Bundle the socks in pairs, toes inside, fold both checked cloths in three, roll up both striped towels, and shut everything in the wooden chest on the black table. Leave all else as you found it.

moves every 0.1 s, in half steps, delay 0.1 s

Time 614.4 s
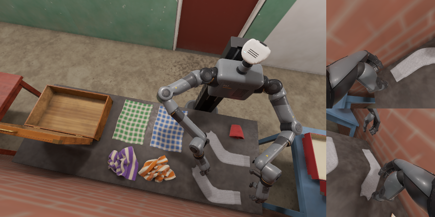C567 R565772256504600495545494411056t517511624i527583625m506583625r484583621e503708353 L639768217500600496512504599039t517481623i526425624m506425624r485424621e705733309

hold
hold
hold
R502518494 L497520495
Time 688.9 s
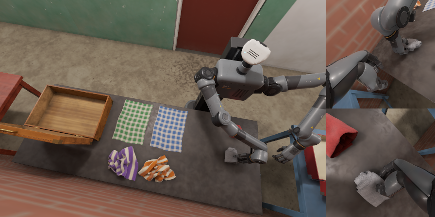C567 R640802271432573508573568492009t518540620i525563623m506567623r486566621e590723321 L697768273500600499565501576036t517479624i526427625m506427624r485427621e738675364

R500500500t500496502i500502501m500500501r500497500
R504494498499500494500t500494502
R510488497499500489500m500499501r500497500
R511484496498500486500t499496501
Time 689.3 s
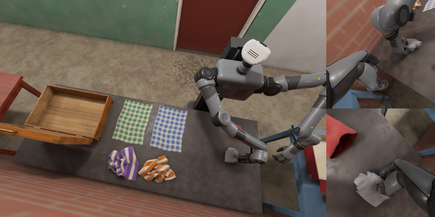C567 R641801271435576507575565491015t518535622i525565624m506566624r486563621e588723320 L697768273500600499565501576036t517479624i526427625m506427624r485427621e738675364

R510482497498500486500i500501500
R507478498498500483500t499498501m500501500
R501474498497500478500t500498501i500501501
R497472500497500472500
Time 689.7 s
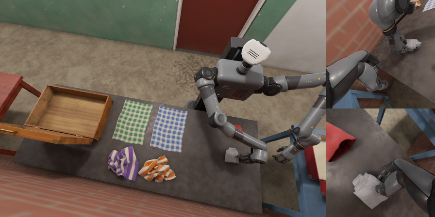C567 R643797270446584506583555490018t517532623i525566624m506566624r486562621e580721318 L697768273500600499565501576036t517479624i526427625m506427624r485427621e738675364

R496470499497500472500t500493501i500503501m500503501r499508500
R496470499497502475500
R496470499497502475500t500494500i500502500e440492498
R488472503497502472500r500502500
